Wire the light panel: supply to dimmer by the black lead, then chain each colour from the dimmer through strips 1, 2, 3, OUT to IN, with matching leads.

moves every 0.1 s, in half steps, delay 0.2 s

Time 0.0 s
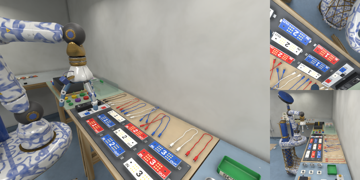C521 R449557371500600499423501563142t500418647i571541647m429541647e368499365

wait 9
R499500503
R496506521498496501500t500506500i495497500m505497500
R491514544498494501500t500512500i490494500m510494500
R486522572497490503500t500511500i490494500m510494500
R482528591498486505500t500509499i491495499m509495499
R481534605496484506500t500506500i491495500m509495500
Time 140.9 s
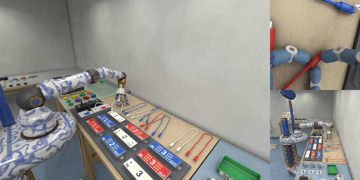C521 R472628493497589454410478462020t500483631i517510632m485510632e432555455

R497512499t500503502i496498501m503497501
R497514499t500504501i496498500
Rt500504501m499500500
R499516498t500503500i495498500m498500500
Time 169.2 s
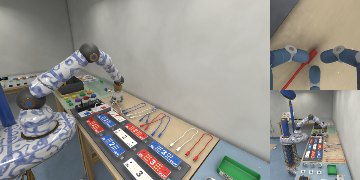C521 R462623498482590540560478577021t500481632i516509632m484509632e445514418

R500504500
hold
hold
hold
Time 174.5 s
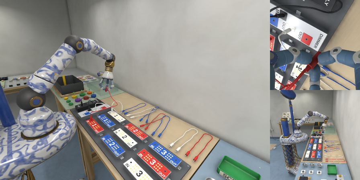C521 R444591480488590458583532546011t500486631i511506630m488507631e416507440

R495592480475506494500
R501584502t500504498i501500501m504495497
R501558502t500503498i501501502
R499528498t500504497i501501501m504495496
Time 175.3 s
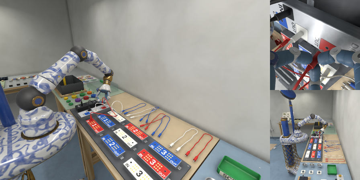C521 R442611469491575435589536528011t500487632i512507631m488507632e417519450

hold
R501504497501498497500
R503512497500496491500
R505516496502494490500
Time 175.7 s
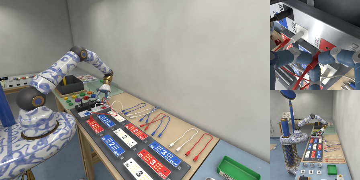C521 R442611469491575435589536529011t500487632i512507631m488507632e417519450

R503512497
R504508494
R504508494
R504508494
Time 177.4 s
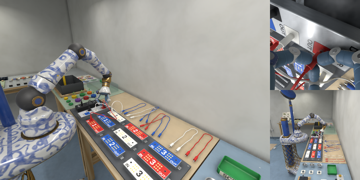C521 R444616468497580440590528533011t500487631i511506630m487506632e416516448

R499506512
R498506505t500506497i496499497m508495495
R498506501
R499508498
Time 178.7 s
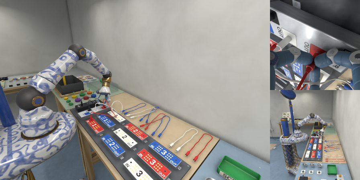C521 R443617470497583444590527534008t500487632i508504628m487507631e416513446

R500474489564502495500t500497499i503502500m498501499
R500482489559502495500t500497500i503502501m498501500
R501488488549500496500t500502502i502501505m501500502
R501494493530500498500t500504502i500500505m503499502
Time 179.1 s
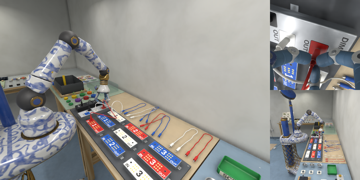C521 R443613469498598482591509541014t500484631i511506628m485508631e413495427

Rt500505501
Rt500505500i496498501m505498500
R501502502500500500500t500505500i495497500m505497500
R500500500t500505500i495497500m505497500
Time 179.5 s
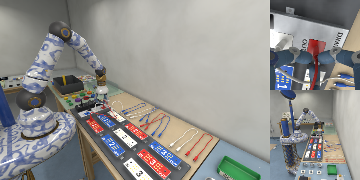C521 R443612468500600500591500542011t500487633i511507633m487507633e412491421

Rt500505500i495497500m505497500
Rt500499499i500500499m505497499
Rt500503497i495497496m504498497
Rt500508495i490494492m509495493
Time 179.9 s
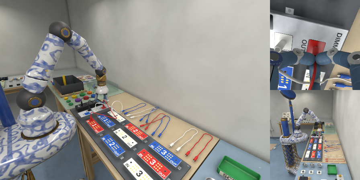C521 R443611468500600500591500542002t500491634i508505634m492505634e412491420

Rt500510494i488493491m510494491
Ri488493491
hold
hold
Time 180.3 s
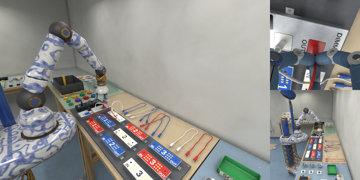C521 R443612468500600500591500542001t500492633i508505634m493504633e412491421

R500502500
R501506502
R501512502i487492490m511494491
R500520500t500510493i486492489m512493490
R500524500t500511493i485491488m513492489
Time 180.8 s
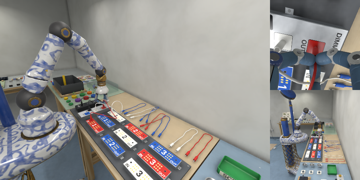C521 R444612469500600500591500542002t500492633i508505633m493505633e413491421

R500526500t500511492i484491487m514492488
R498530501
R498532501
R500532500
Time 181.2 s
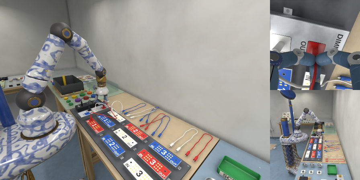C521 R443614469500600500591499542003t500492632i508506632m491505632e413492422

hold
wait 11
R501526502t500510496i487491492m513492492
R501522502t500501499i496496497m505497497
R501518502t500492501i506502500m495503500
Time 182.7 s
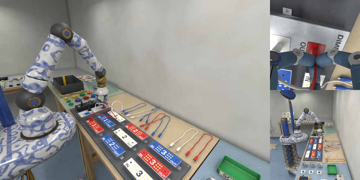C521 R443614469500600500591499542003t500491631i508506631m491505631e413492422

R501516502t500489502i510505502m491505502
Rt500488503i511506503m490507503
R498506501t500488505i510506504m489507505
R500496500t500496501i503502501m496503501
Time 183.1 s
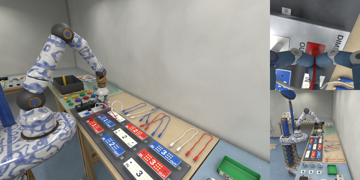C521 R444615469500600500591500542013t500485630i513507631m487507630e414493423

R500488500t500502500i499499500m501499500
R500480504
R500468511i498499500
R502458519
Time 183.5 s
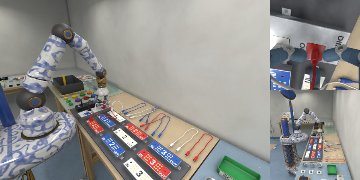C521 R444614469500600500591500542025t500479633i518510633m482510633e413492422

R503452525m501500500
R502448530
R503446531
R504452523
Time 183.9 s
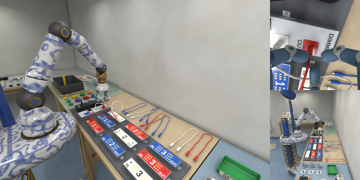C521 R444605473500600500591500542022t500481633i516509633m483509632e411490420

R503466512
R502482504
hold
hold
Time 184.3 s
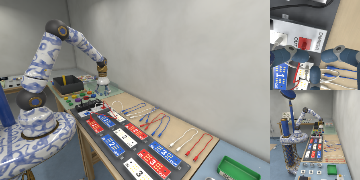C521 R445596477500600500591500542022t500481633i516509633m484510632e409489419

hold
B500496500
B502485500
B503471500
B505458500
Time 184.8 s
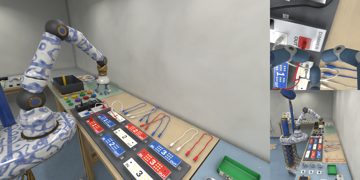C521 R445596477500600500591500542022t500481633i516509633m484510632e411489418

B505451499
B505452499
R500500500 B504460499
B503472500
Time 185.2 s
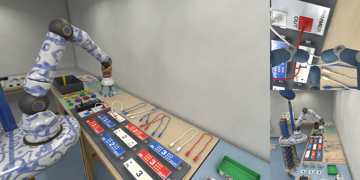C521 R459596465500600500591500542022t500481633i516509633m484510632e425489405

B502487500
hold
hold
hold
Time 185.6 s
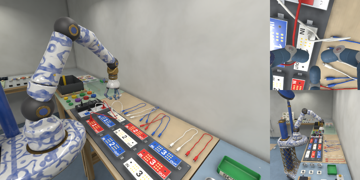C521 R466596458500600500591500542022t500481633i516509633m484510632e430489400

hold
hold
hold
R506498504502486499500t500494500i505503500m495503500
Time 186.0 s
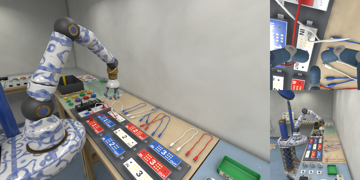C521 R466596458500600500591500542022t500481633i516509633m484510632e430489401

R516496510504468498500t500489501i510506500m490506501
R523496516505450496500t500486503i514508504m486508505
R527496521504438494500t500486508i515509511m484509511
R530496524506428493500t500484512i516509513m485508512
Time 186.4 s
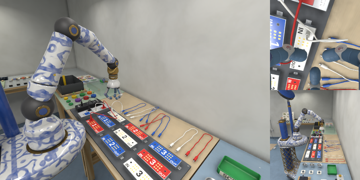C521 R468596461501600502580498559042t500471634i525514634m475514634e432490400

R536494526505422491500t500486510i512507509m488507509
R537494525504422489500m493504504
R536492526504420489500
R534492526504420489500
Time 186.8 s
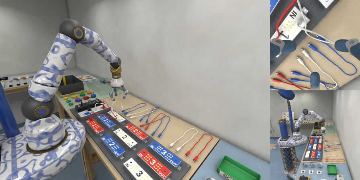C521 R475595465505600505545493589077t500455646i541523646m460523646e437492401

R536494526503420488500t500498500
R535498524502422486500
R532504523502422484500t500499500
R531514521502420484500
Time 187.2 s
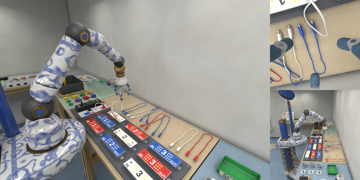C521 R482594470508599510488491599080t500452647i542524647m458524647e443495401

R529526520499420483500
R529530520498422481500
R526530519498422481500
R525528517498424481500
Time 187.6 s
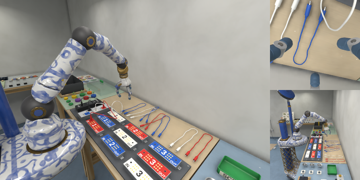C521 R489598476513598515431498572081t500451647i542524647m458524647e449500401

R527530516497426479500
R523540516498436481500
R517550512498450486500
R509552505499472492500
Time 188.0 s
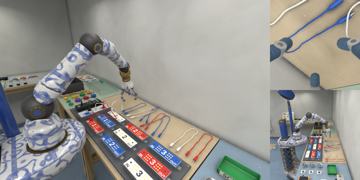C521 R494604479516597520406509532081t500451647i542524647m458524647e456505402

R503544501
R500526500
R500508500
hold
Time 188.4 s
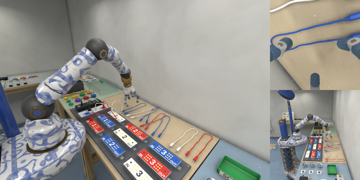C521 R496614480517596521402514515081t500451647i542524647m458524647e459509404

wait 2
R500500500
R500504500
R500508500
R500512500
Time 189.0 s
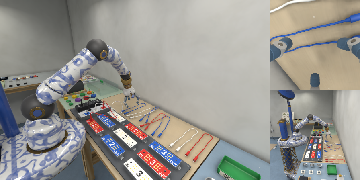C521 R496614480517596522402514515081t500451647i542524647m458524647e459510404

R499512498
R499512498
R499512498
R500512500
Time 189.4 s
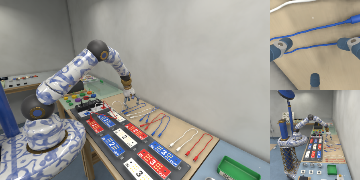C521 R496617480517596522402514515081t500451647i542524647m458524647e459511405

R500512500
R500510500502500499500
R500512500
R500512500
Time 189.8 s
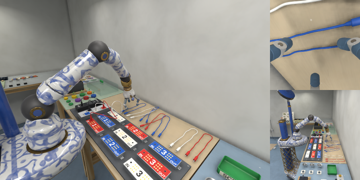C521 R496619480517596522402514516081t500451647i542524647m458524647e460512406

R500512500
R499510498
R497510499
R496506502
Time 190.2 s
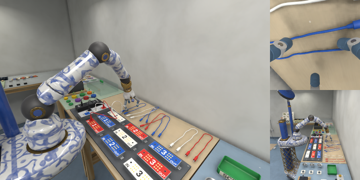C521 R496622480517596522402514516081t500451647i542524647m458524647e460513406

R494502505
R493500508
R491500509
R491500509
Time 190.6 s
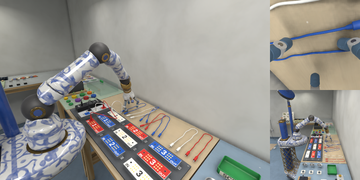C521 R495623481517596522402514516081t500451647i542524647m458524647e460513407

R490498507
R490500507
R490500507
R490500507
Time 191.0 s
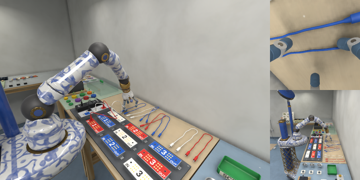C521 R493623483517596522402514516081t500451647i542524647m458524647e459513409

R491498509
R491500509
R491500509
R491500509
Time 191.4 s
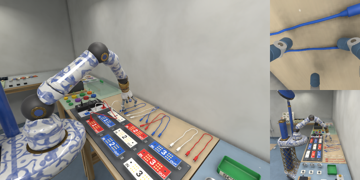C521 R491623484517596522402514516081t500451647i542524647m458524647e458513410

R491500509
R492500506
R492498506
R490498507i501501500
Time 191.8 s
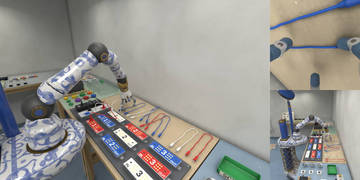C521 R489623486517596522402514516081t500451647i542524647m458524647e457513411

R491500509
R493500508
R493500508
R491500509
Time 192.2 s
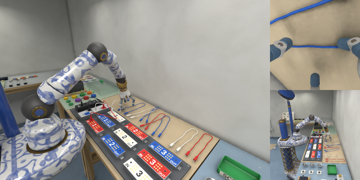C521 R487623488517596522402514516081t500451647i542524647m458524647e456513412

R490500507
R490500507
R490500507
R490500507
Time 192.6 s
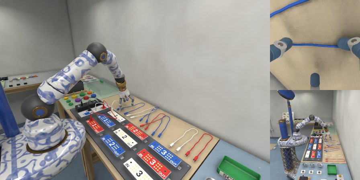C521 R485623489517596522402514516081t500451647i542524647m458524647e455513414

R491500504
R489500505
R490500507
R490500507
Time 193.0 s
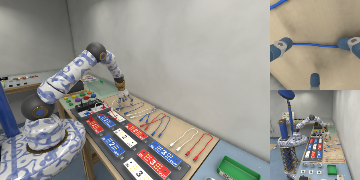C521 R483623490517596522402514516081t500451647i542524647m458524647e454513415

R490500507
R490500507i500501500
R490500507
R489500505
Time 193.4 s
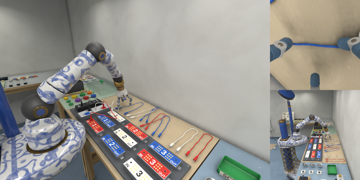C521 R481623492517596522402514516081t500451647i542524647m458524647e453513416

R489498505
R490498507
R494500505
hold
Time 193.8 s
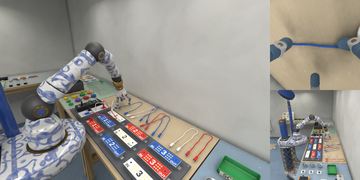C521 R479623493517596522402514516081t500451647i542524647m458524647e452513417

R498500501
hold
hold
hold
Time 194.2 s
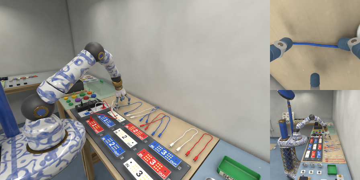C521 R478623494517596522402514516081t500451647i542524647m458524647e451513417

R500480500498500501500
R500462500t500503500i498498500m502499500
R500444500t500508495i493495495m507496495
R500440500t500512491i490494491m510494491
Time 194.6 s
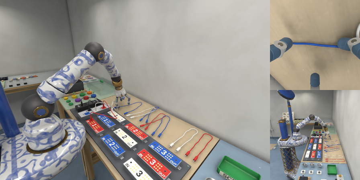C521 R478620494517596522402514515081t500451647i542525647m458524647e451512416

R500448500t500512489i489494489m510494489
R500464500t500513490i489494490m511494490
R500480500t500509494i490494494m510494494
Ri491495497m509495497
